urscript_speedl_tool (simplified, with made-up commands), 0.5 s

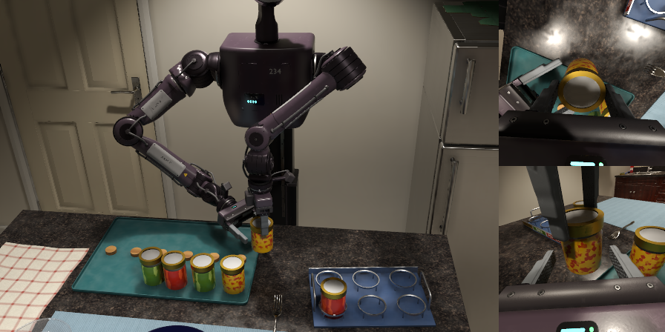R -23 998 1342, 64 21 -74, -75 0 -66, 84. L -3 950 1320, 1 100 0, 16 0 -99, 69. Base. Camera 1101, -2 49 87, 100 4 0

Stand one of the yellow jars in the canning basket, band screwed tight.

right: speedl(in_tool([-0.015, 0.044, -0.017, -0.43, 0.01, 0.09]), a=5)
right: rq_move(60)
left: speedl(in_tool([0.207, 0.183, -0.027, 0.00, 0.00, -0.02]), a=5)
left: rq_move(125)
set_base([0.000, 0.000, 0.000])
